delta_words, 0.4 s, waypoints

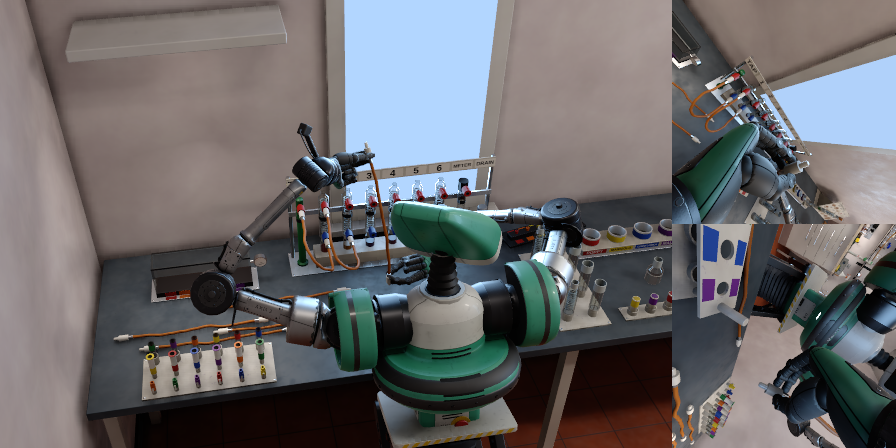R 131 1346 1483, -92 24 -30, 34 13 -93, 7, tips 15 33 124, 24 55 125, 6 55 125, -10 41 58, -21 40 52. L 55 990 1520, 88 5 47, 39 -66 -65, 9, tips 13 -30 125, 25 -53 126, 6 -54 125, -10 -43 56, -22 -42 51. Base. Camera 1520, -1 62 79, 100 2 0

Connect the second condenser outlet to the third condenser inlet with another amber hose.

R right 14 down 26 near 12 tipaway 16 ccw 7 tipright 4 close 7t500514496i498493497m499494497r500501499l500501499 L left 10 down 40 near 30 tipnear 11 ccw 8 tipleft 3 close 9t505474491i496511495m499511495r500500500l501501501 B500500500
